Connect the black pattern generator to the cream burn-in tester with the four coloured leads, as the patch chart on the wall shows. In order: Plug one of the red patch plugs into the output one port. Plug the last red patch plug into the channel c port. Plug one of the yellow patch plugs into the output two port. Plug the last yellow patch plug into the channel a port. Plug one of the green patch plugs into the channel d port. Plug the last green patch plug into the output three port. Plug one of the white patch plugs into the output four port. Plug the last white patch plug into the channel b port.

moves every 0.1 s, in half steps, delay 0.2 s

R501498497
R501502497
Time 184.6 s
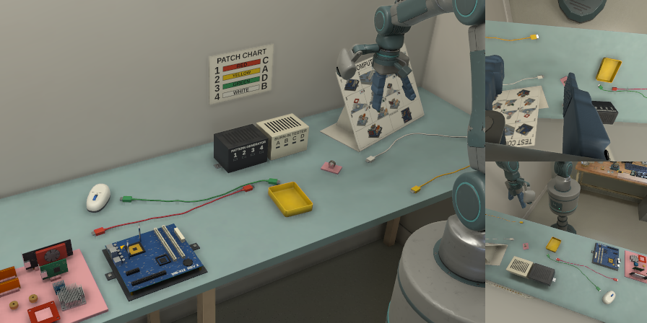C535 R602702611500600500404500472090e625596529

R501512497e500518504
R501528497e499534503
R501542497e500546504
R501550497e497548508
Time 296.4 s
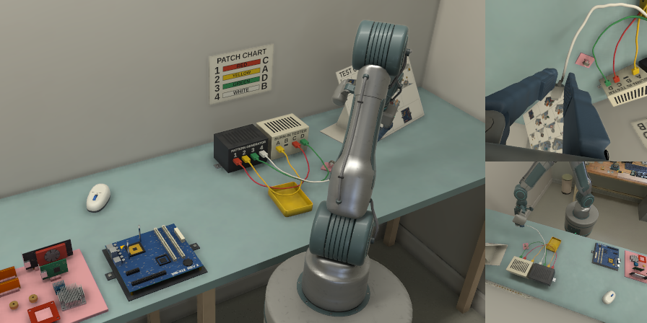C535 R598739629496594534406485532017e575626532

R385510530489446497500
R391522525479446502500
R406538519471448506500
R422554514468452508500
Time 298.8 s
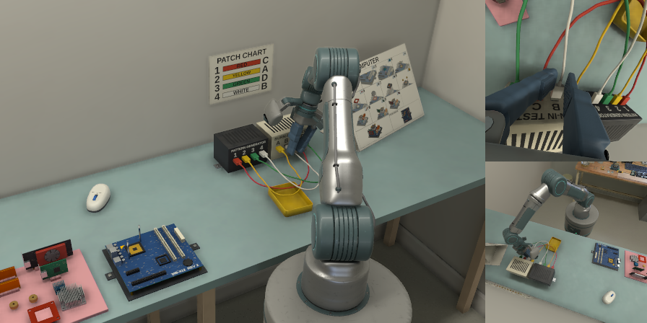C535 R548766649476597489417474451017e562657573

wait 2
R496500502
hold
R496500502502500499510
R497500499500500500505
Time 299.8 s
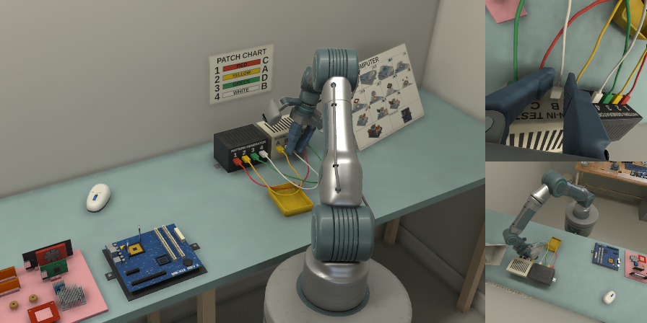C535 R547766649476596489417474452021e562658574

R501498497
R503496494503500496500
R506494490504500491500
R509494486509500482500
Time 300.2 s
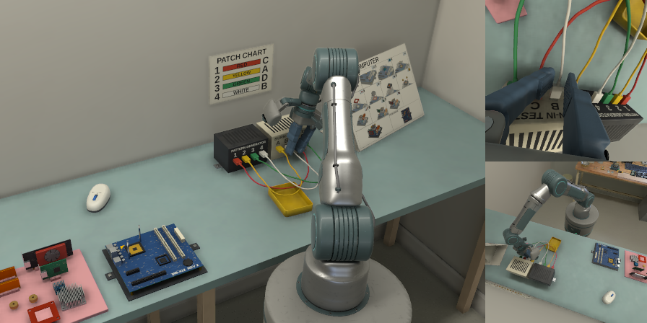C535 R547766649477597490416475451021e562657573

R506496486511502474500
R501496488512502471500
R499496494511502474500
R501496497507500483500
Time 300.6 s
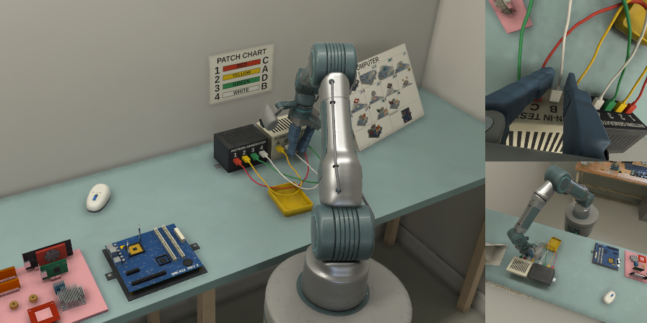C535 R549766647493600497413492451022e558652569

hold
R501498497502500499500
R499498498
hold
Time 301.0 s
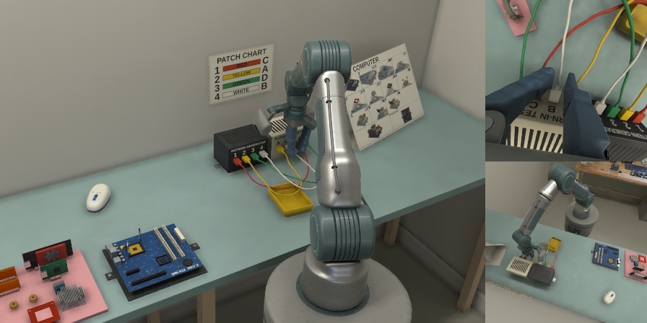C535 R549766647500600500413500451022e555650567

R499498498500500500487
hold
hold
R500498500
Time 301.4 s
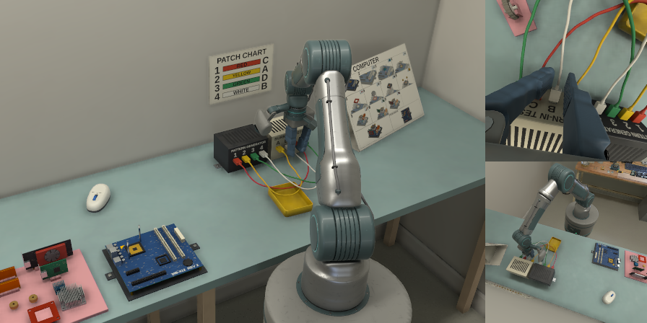C535 R549766647500600500413500451018e555650567

R502498504
R505500504
R505498504
R502498504
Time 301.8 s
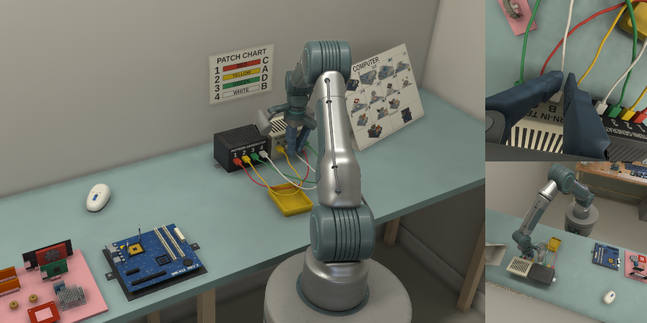C535 R549766648500600500413500451007e555650568

R498498505
R496500505
R496498505
R495496507
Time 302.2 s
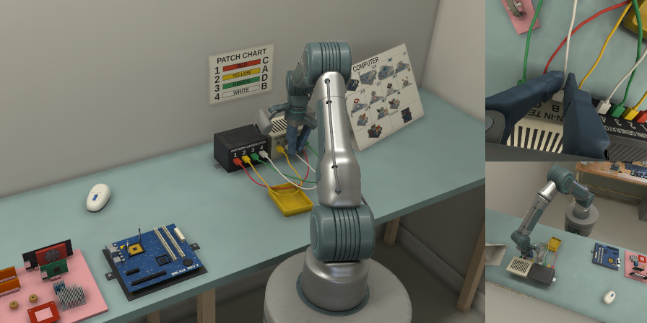C535 R549767649500600500413500451007e555652569

R491496514500500500500
R490496519
R489496522
R491496518
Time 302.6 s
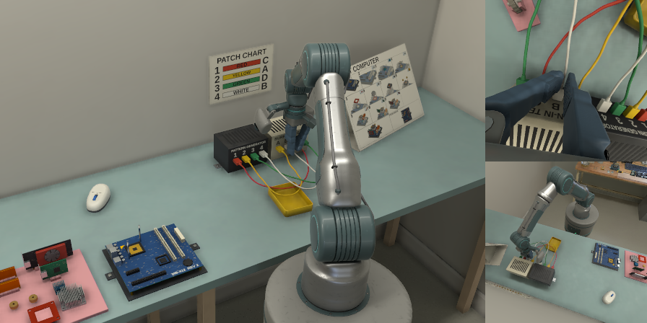C535 R548767650500600499413500451007e555654570

hold
R491498518
hold
hold
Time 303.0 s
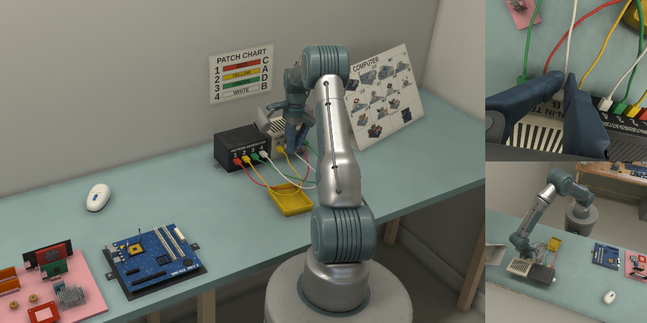C535 R548766651501600498413499451007e555655571

R497498506
R501496497505502502511
R502490490
R501484484503500501517
R497480481
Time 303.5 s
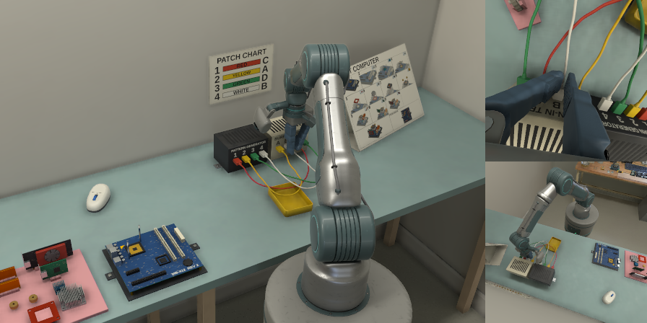C535 R548766650500600499413500451007e555653570

R495482482
R494488489
hold
hold
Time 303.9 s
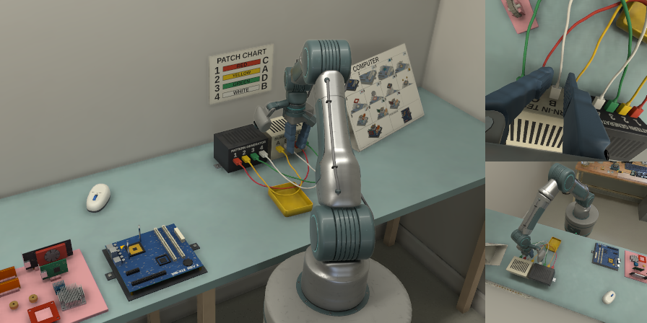C535 R548763648500600500413500451024e555650567

hold
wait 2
R498486496498500505504
R497468495500500513518
R504438487508500520500
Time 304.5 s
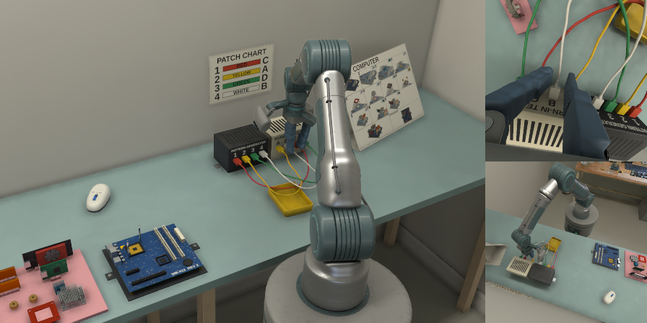C535 R547763647499600499413498451024e555649566

R511414474518500522521
R523402458533500512500
R532406445545500499518
R537412438554504490500
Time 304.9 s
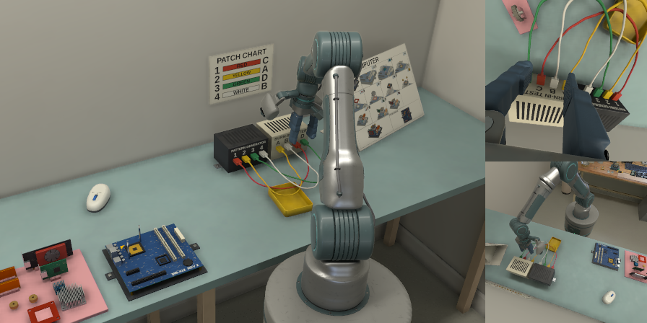C535 R550748643486598512414494450059e560637553

R538418439553506486513
R536428443549506486500
R531438452542506485504
R524456465530506489500
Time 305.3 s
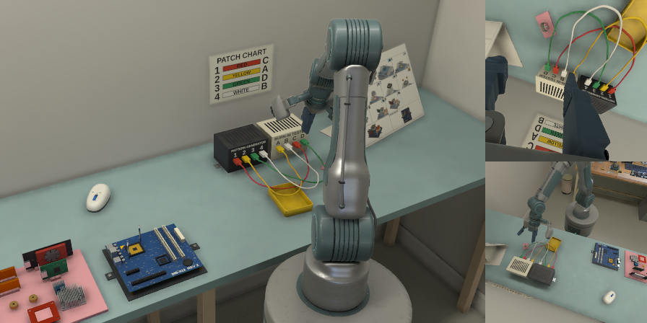C535 R557733632493590544413516454086e561623529

R513472477517504493500
R506486490508502498500
hold
hold
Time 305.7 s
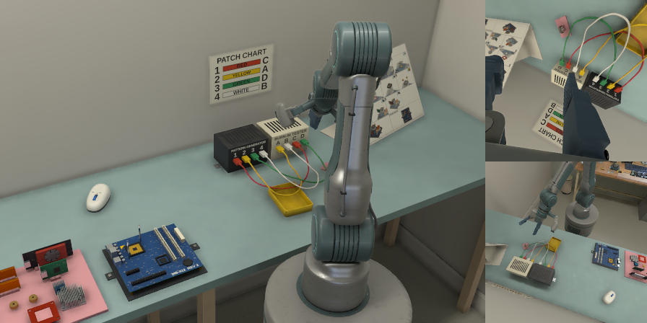C535 R561725626500579561413530462090e561618510

hold
hold
hold
R501498497
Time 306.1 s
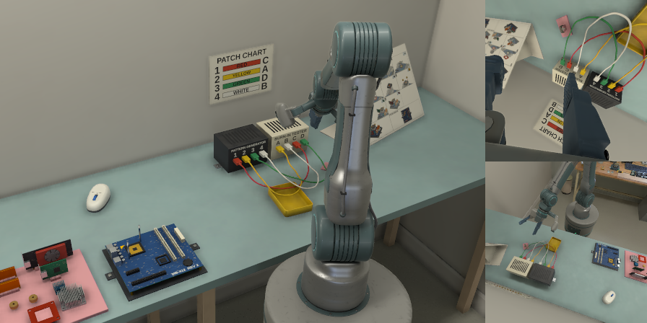C535 R561725626500579561413530462090e561618510

hold
hold
hold
hold
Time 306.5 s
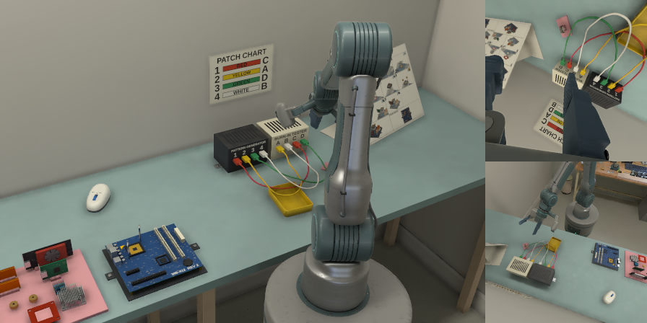C535 R562725626500579561413530462090e561618510

done
